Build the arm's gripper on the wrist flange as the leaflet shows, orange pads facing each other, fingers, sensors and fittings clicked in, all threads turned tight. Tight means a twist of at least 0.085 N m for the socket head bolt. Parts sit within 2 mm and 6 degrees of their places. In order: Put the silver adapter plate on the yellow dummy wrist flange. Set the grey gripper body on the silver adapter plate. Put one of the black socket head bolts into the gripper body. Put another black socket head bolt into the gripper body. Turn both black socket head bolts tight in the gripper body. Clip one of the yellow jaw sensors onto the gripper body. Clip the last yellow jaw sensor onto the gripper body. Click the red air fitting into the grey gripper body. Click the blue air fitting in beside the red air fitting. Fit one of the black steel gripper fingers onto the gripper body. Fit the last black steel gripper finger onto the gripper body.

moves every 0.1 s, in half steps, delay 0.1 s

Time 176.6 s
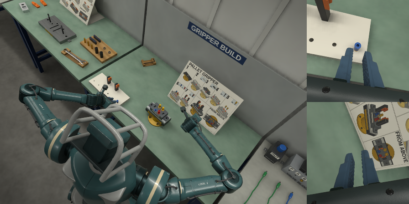C555 R592774409532576557569440541014e608728311 L472798454549571551572500431018e377731409

L502504503500500500508
L506510508
L514518515
L519526518e527504522
L520530520e530506523
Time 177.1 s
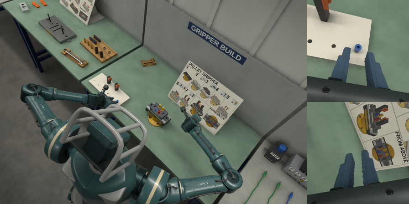C555 R592774409532576557569440541014e608728311 L474801456549571551572500431026e381732413

L520528520500500497500e527508520
L514522515e520510513
L509512508
L502506503
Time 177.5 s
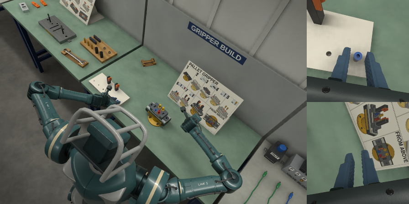C555 R592774409532576557569440541014e608729311 L478806460550570551572499431026e386734416

hold
L500500500
hold
L500500500500500500474
hold
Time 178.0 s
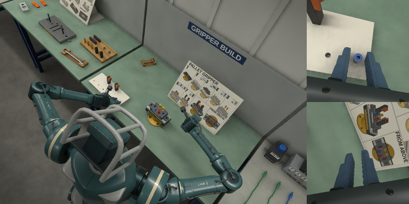C555 R592774409532576557569440541014e608729311 L478807460550570551572499431026e386734416

L500500500
hold
hold
hold
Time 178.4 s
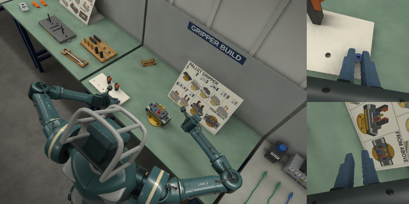C555 R592774409532576557569440541014e608729311 L478807460550570551572499431011e386734416

L500498500
L500490500
L502476499
L510446497
L524418492
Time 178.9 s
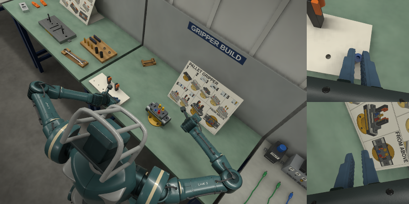C555 R592774409532576557569440541014e608729311 L479800460550570551572499431011e385732415

L548408481e522458513
L573414470501500502500e552454529
L589428463e572462536
L600442460e586468538
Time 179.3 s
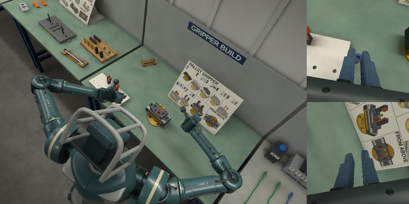C555 R592774409532576557569440541014e608729311 L494782454549570551572500431011e394723420

L607452456500502500500e604468534
L609462455e609472528
L612472453e620478520
L612484453e620490512
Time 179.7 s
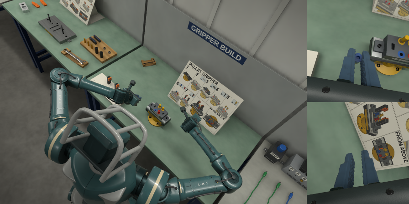C555 R592774409532576557569440541014e608729311 L518773444549571551572500430011e419717427

L611500454e618500504
L599516458500502500500e608508496
L565524473
L532528486
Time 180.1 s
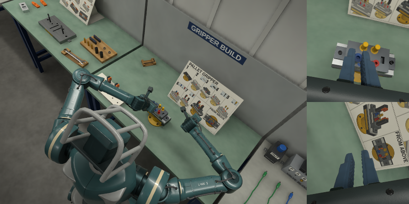C555 R592774409532576557569440541014e608728311 L539775435549571551571501430011e441718427

L509520496
hold
hold
hold
L498506501
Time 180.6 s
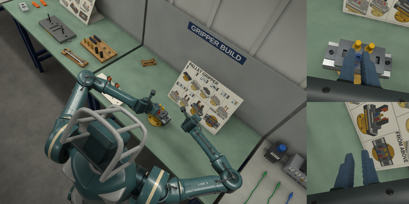C555 R592774409532576557569440541014e608729311 L540778434550571550571500430011e443720427

L500514503497500500500
L500520503
L498520501500500500500
L500516500
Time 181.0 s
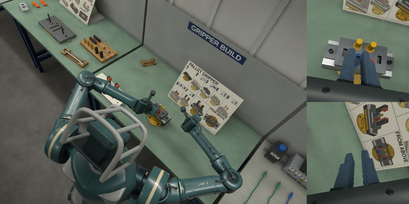C555 R592774409532576557569440541014e608729311 L540781435550571550571499430011e443722427

L500512497
L500508500
hold
hold
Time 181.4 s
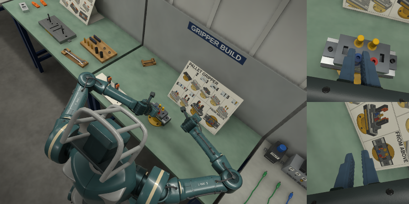C555 R592774409532576557569440541014e608729311 L540783435550571550571500430011e443723427

hold
L500506500
L500512500
L500516500
L500522500
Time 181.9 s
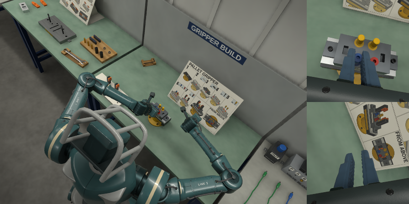C555 R592774409532576557569440541014e608728311 L540784435550570550571500430011e443724427

L500528500
L500532500
Le509506498
hold
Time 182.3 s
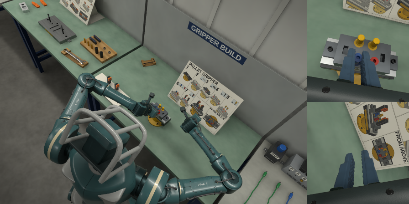C555 R592773409532575557569440541014e608729311 L540784435551569551571500430011e443724427

L500530500
L500528500
L500522500
L500512500
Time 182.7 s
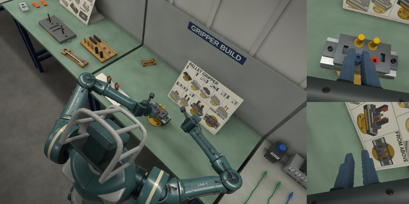C555 R592774409532576557569440541014e608729311 L540784435551569551571500430011e443724427

L500506500
L500500500
L500496500
L500492500
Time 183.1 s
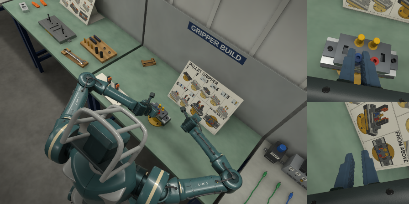C555 R592774409532576557569440541014e608729311 L540784435550571550571500430011e443724427

hold
hold
L500492500500500500510
L500492500500500500507
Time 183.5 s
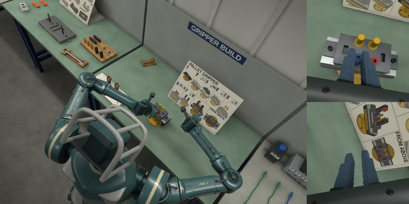C555 R592774409532576557569440541014e608729311 L540784435550571550571499430014e443723427

hold
hold
L497500500
L495492496
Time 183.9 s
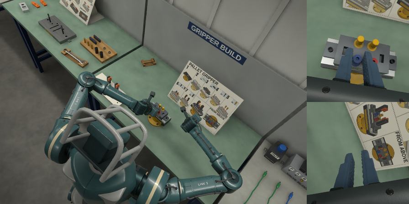C555 R592774409532576557569440541014e608729311 L540783435550571550571500430018e443723427

L488474494500494500500
L478454494500486500500
L460448510502474499500e485464496
L436458538502458499500e476468498
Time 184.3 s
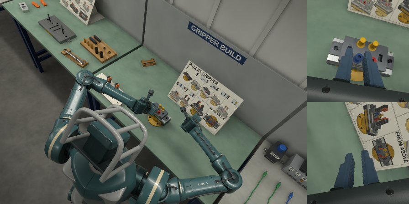C555 R592774409532576557569440541014e608729311 L534774435544571555578499438018e441717427

L417472563500446500500e470480500
L409484576500444500500e467494503
L404494582503444500500e462500503
L402502586503444500500e464500502
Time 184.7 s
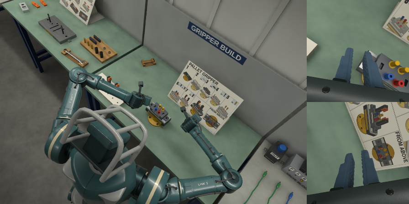C555 R592774409532576557569440541014e608729311 L515770450519570569597499474018e433715427

L401506588501444502500
L402510586500446500500
L405516584500446500500
L405520584503446500500
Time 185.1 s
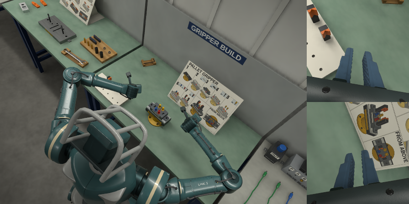C555 R592774409532576557569440541014e608729311 L493772469489570571599499516018e426718428

L407528583501448502500e494514502
L409532581501448502500e500520503
L414538575503448500500e511528504
L421550567501450502500
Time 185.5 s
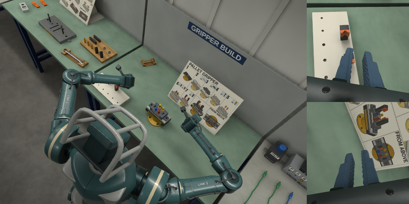C555 R592774409532576557569440541014e608729311 L473779487461569561584500554018e426723428

L440550550501460502500
L466542528501472502500
L487526512503484500500
L498510504
